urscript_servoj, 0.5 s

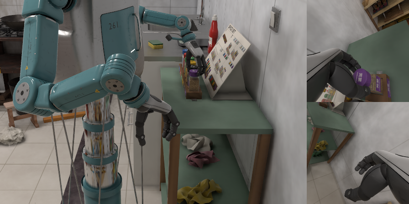R joints 17 33 4 103 65 -95 -47, 422 -309 213, 0 0 -100, 50 86 0, 54, tips 15 12 124, 21 81 126, 4 81 125. L joints -51 35 39 119 75 -53 -42, 214 443 125, 0 0 -100, -92 39 0, 50, tips 15 -14 125, 21 -79 125, 4 -79 125. Torso joints 480. Base. Camera 806 -1019 680, -44 80 -41, 87 49 1
servoj([0.3033, 0.5841, 0.0694, 1.7904, 1.1404, -1.6523, -0.8160]) # right
rq_move(111) # right
set_thumb([0.015, 0.012, 0.124]) # right
set_index([0.021, 0.081, 0.126]) # right
set_middle([0.004, 0.081, 0.125]) # right
servoj([-0.8900, 0.6101, 0.6765, 2.0749, 1.3027, -0.9317, -0.7312]) # left
rq_move(122) # left
set_thumb([0.015, -0.014, 0.125]) # left
set_index([0.021, -0.079, 0.125]) # left
set_middle([0.004, -0.079, 0.125]) # left
set_torso([0.480])
set_base([0.000, 0.000, 0.0000])

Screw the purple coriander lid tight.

servoj([0.3042, 0.5835, 0.0675, 1.7920, 1.1386, -1.6527, -0.8140]) # right
rq_move(112) # right
set_thumb([0.015, 0.013, 0.124]) # right
servoj([-0.6465, 0.1523, 0.5489, 2.3596, 0.1526, -1.2078, 0.4958]) # left
set_base([0.000, 0.000, -0.0002])
